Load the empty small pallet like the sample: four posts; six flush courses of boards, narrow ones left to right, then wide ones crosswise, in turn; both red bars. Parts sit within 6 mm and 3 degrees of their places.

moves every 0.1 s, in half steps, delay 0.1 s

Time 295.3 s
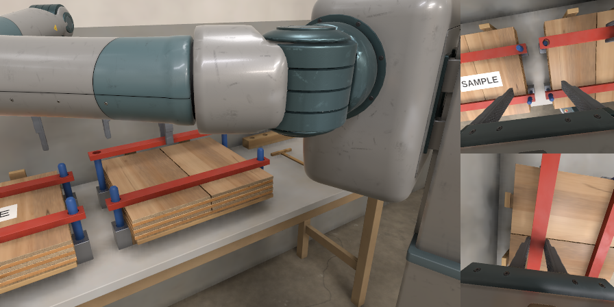C523 R449586489500600500552500414036e529521518 L409562429500600500586500552128e418507345

hold
hold
hold
R502506501
R502518501
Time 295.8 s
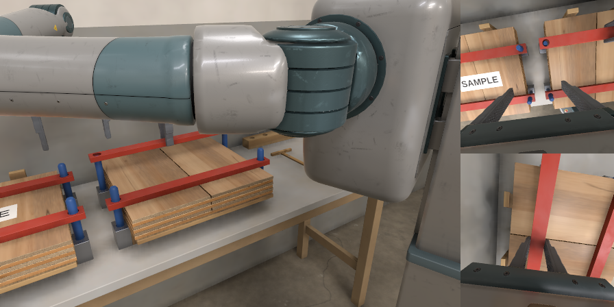C523 R449587489500600500552500414036e529522518 L409562428500600500586500552128e418507345

R503532499500498500500
R503538499
R503538499
R503532499
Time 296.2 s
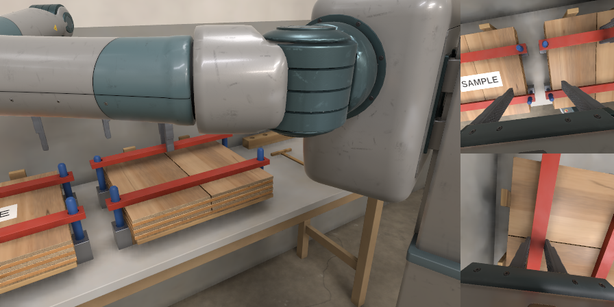C523 R449593489501600500553500415036e529525518 L409562429500600500586500552128e418507345

R503524499
R503518499
hold
hold
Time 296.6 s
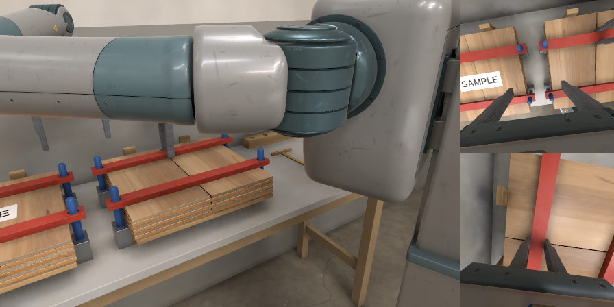C523 R449597489500600500553500415036e529527517 L409562428500600500586500552128e418507345

hold
hold
R503500499500500500525
hold
hold
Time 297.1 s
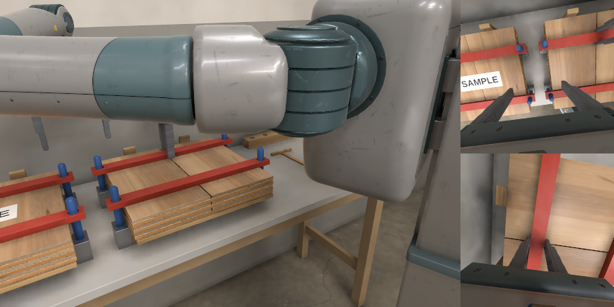C523 R449597489500600500553500415061e529527517 L409562428500600500586500552128e418507345

R502498501
R502490501
R502476501
R504450500
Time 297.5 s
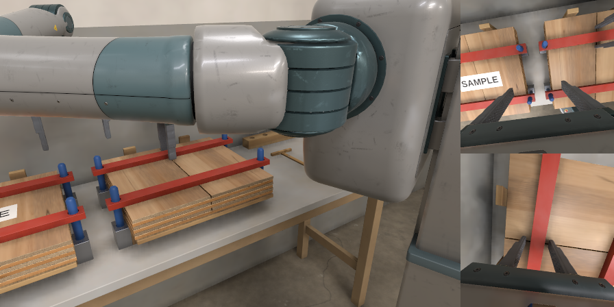C523 R449596490500600500553500415061e529527517 L409562429500600500586500552128e418507345

R505422499
R515400495500500500540
R530388488500500500540e510436515
R551394481500500500540
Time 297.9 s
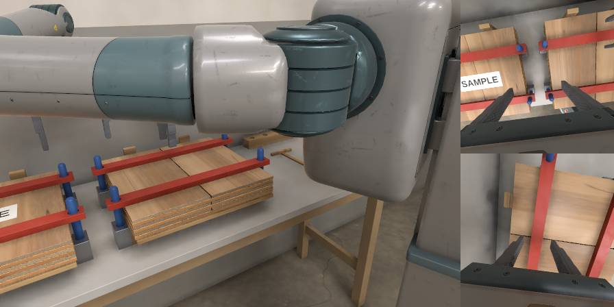C523 R451581489500600500553500415100e530518519 L409562428500600500586500552128e418507345

R570408476500500500528
R573430476
R561452480
R540472487
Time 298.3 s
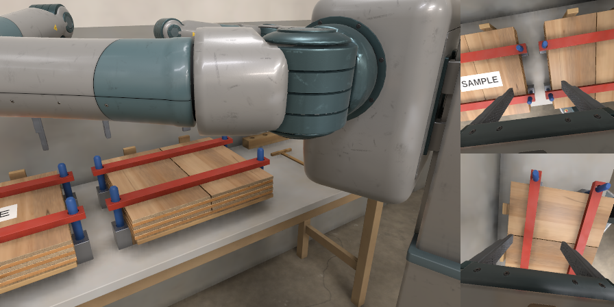C523 R462567485499600501553501415128e537511524 L409561428500600500586500552128e418507345

R520486493
hold
hold
hold
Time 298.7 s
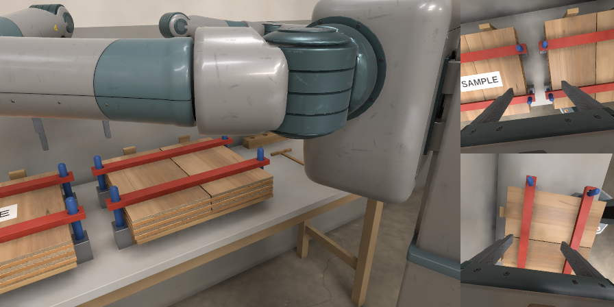C523 R464566484500600500553500415128e538510525 L409562429500600500586500552128e418507345

hold
hold
hold
hold
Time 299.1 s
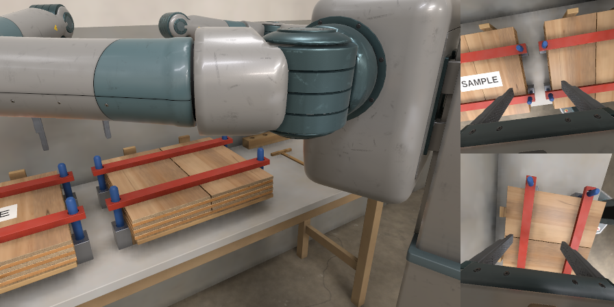C523 R464566484500600500553500415128e538510525 L409562429500600500586500552128e418507345

hold
hold
hold
hold
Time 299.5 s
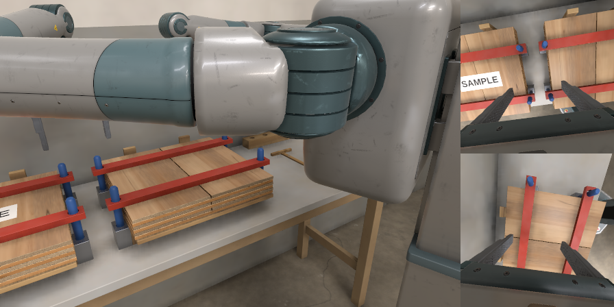C523 R464566484500600500553500415128e538510525 L409562429500600500586500552128e418507345

done
